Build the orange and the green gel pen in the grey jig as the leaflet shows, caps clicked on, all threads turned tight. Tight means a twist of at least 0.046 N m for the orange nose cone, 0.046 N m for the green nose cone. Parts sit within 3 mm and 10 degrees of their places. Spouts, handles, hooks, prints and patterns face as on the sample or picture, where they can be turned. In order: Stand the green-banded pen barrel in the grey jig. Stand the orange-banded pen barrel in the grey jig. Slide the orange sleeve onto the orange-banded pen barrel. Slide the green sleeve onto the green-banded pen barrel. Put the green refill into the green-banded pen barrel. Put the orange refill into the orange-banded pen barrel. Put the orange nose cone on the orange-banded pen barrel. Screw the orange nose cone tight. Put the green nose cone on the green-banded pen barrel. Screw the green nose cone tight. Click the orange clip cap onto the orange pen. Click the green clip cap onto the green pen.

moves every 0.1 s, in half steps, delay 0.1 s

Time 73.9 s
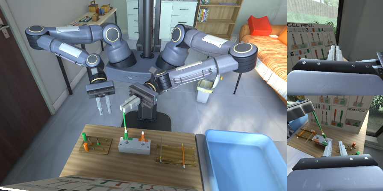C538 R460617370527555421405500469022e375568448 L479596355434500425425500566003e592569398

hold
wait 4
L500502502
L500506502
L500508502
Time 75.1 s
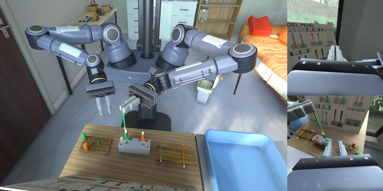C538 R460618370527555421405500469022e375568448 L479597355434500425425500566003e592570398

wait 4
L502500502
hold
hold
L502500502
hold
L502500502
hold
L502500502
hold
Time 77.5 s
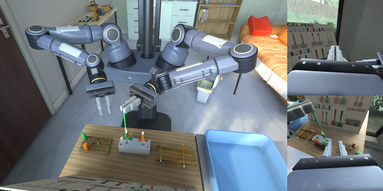C538 R460617370527555421405500468022e375568448 L480597355434500425425500566003e592570398

L502498502
hold
L502500502
hold
L502500502
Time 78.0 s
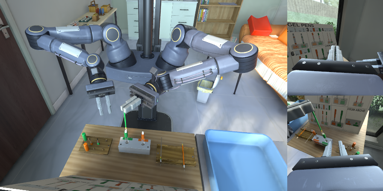C538 R460617370527555421405500469022e375568448 L480597355434500425425500566003e593570398

hold
hold
L500496502
L500494502
L498492504
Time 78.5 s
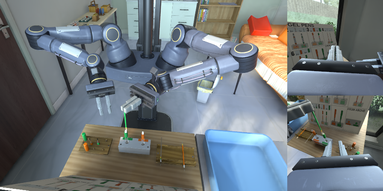C538 R460617370527555421405500468022e375568448 L480597355434500425425500566003e593570399

L496494504
hold
L500502502
hold
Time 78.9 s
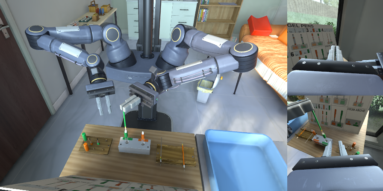C538 R460617370527555421405500469022e375568448 L480596355434500425425500566003e592569398

hold
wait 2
L500500502
hold
L500502502
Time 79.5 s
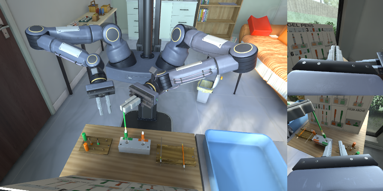C538 R460617370527555421405500468022e375568448 L480597355434500425425500566003e592570398

L500502502
L502504502
L502506502
L500498502
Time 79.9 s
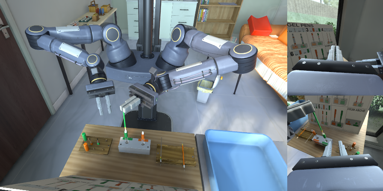C538 R460617370527555421405500468022e375568448 L480597355434499425425500566003e592570398

L500498500
hold
hold
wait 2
L502496502
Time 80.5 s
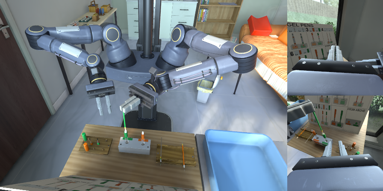C538 R460617370527555421405500469022e375568448 L479597355434500425425500566003e592570398

L502494502
L500494502
hold
hold
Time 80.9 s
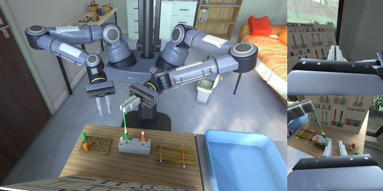C538 R460617370527555421405500469022e375568448 L480596355434500425425500566003e592569398

L500500500
hold
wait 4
L502500504
L502502504
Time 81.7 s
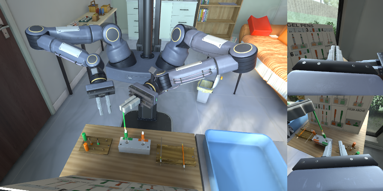C538 R460617370527555421405500468022e375568448 L479596354434500425425500566003e592570398

hold
hold
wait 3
L502500502
L502504502
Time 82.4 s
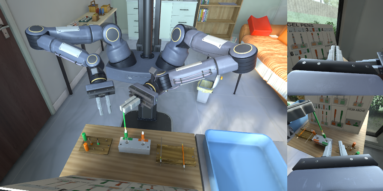C538 R460617370527555421405500468022e375568448 L479597355434500425425500566003e592570398

L502506502
L500498502500500500500
hold
hold
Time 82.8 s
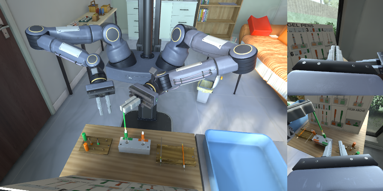C538 R460617370527555421405500469022e375568448 L480597355434500425425500566003e592571398

hold
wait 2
L506496498504500504500
L510494494508500508500
L510496490510500510500
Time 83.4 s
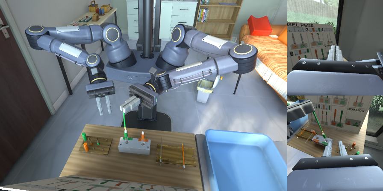C538 R460617370527555421405500469022e375568448 L479597355434500425425499566003e593571398

L510500490512500509500
L510502492510500508500
L506502498506500506500
L502502500
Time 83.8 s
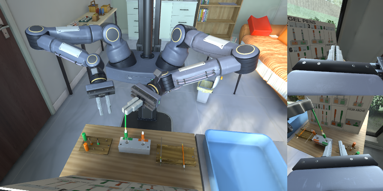C538 R460617370527555421405500468022e375568448 L482597352434502425426488566003e595572400

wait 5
L502500502
hold
hold
L502500500
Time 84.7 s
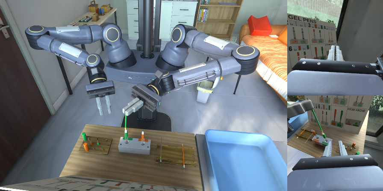C538 R460617370527555421405500468022e375568448 L482597352434502425426486566003e596573400

hold
hold
hold
L502500500
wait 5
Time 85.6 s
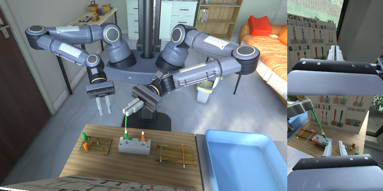C538 R460617370527555421405500469022e375568448 L482597351434502425426486566003e596573400

L502500500
hold
L502498500
hold
L502500500
hold
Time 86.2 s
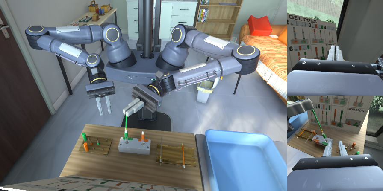C538 R460617370527555421405500469022e375568448 L483597351434502425426486566003e596573400

hold
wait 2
L500500504498500500500
L498502506496500496500
L496502508494500494500
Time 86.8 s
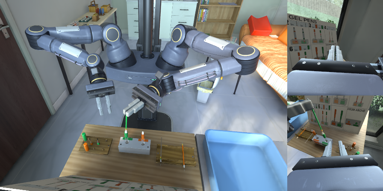C538 R460617370527555421405500468022e375568448 L483598351434502425426487566003e596573400

L494500510494500494500
L494502510494500494500
L494502510492500494500
L492502510492500494500
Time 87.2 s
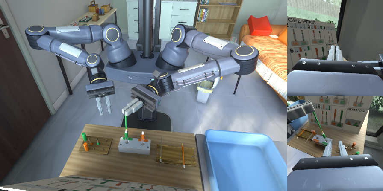C538 R460617370527555421405500469022e375568448 L481598353434501425425494566003e595573399

L492502508494500494500
L494504508496500496500
L498502506496500498500
hold
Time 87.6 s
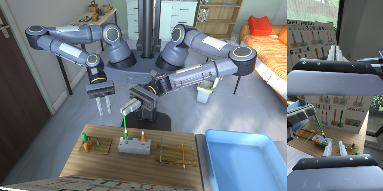C538 R460617370527555421405500469022e375568448 L480599354434500425425499566003e593573398

hold
L502506502
L500514502
L500524502
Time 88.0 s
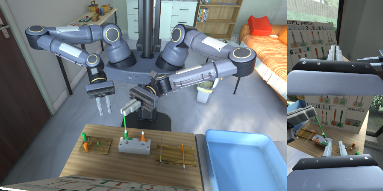C538 R460617370527555421405500469022e375568448 L480600354434500425425500566003e593574398

L502534502
L502540502
L500544502
L500544502
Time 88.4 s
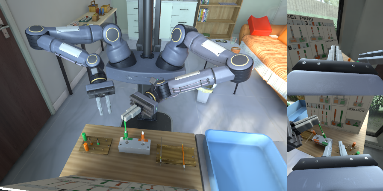C538 R460617370527555421405500468022e375568448 L480608354434499425425500566003e592581398

L502542502e496530502
L502540502
L500536502
L500528502
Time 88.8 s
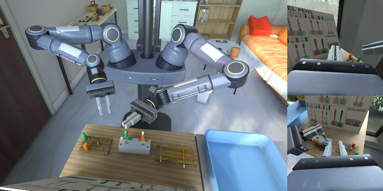C538 R460617370527555421405500468022e375568448 L480617354434499425425500566003e592588399

L500520502
L500512502
L502504502
hold
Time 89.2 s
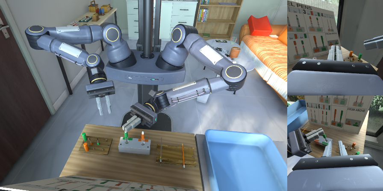C538 R460617370527555421405500469022e375568448 L480622354434499425425500566003e591593400

hold
hold
L500498502500500498512
hold
L500498502500500500500
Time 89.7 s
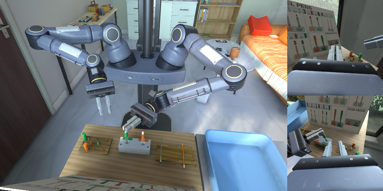C538 R460617370527555421405500469022e375568448 L480622354434500425425500566003e591592400

hold
hold
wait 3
L504498504
L506498508
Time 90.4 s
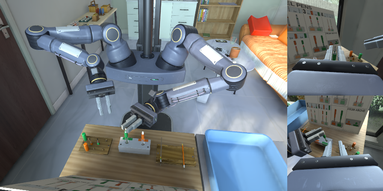C538 R460617370527555421405500468022e375568448 L480622354434500425425500566015e591592400

L513496515
L521494519504498498500
L533492521512494489500
L545492522521490483500
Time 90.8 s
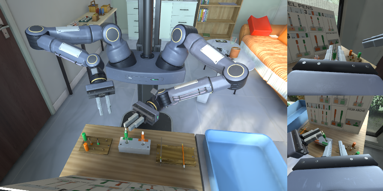C538 R460617370527555421405500468022e375568448 L482622356434501425425500566015e594591401

L561494513531486477500
L570500503539482470500
L576504493545480468500e497344512
L577508484547478470500e483342523
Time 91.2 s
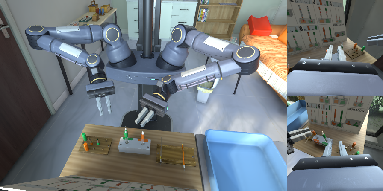C538 R460617370527555421405500468022e375568448 L495621359445529422418500558015e598570402

L577510476549478472500e469348531
L573514475547480476500e458368534
L567512475543480480500e445386531
L557512479541482482500e429404525
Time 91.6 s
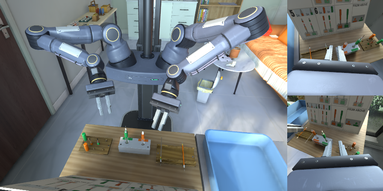C538 R460617370527554420405500469022e375568448 L512623354466565432410500545015e592537408

L549510478535484484500
L541506476530486489500e460468506
L545512476534484488500e497512488
L549520474541482488500e517544473
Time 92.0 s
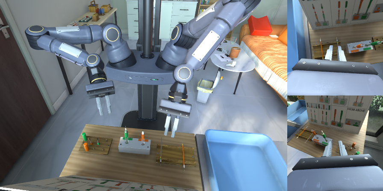C538 R460617370527555420405500469022e375568448 L522626349482584449406500534015e580523412

L549528474547482488500e512562461
L543532472549484488500
L535532472546484490500
L523530477536486494500
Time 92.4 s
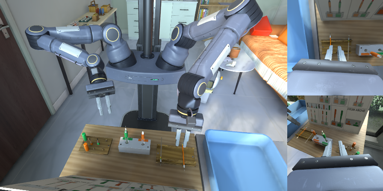C538 R460617370527555421405500469022e375568448 L533631342496598479402500521015e582535404

L513524483526490495500
L506516490514494497500
L504508496
hold
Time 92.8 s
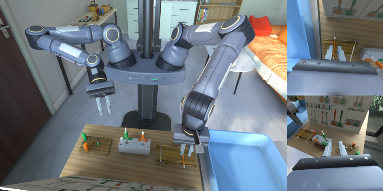C538 R460617370527555421405500469022e375568448 L536637338499600500401500513015e577546397

hold
L502498500500500500500
hold
L500500502
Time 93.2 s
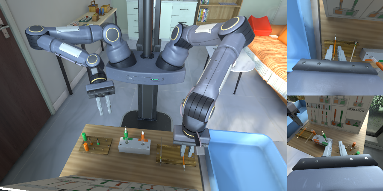C538 R460617370527555421405500468022e375568448 L536637337500600500401500513015e577547397

hold
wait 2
L500500498
L500506492
L497514486500498498500
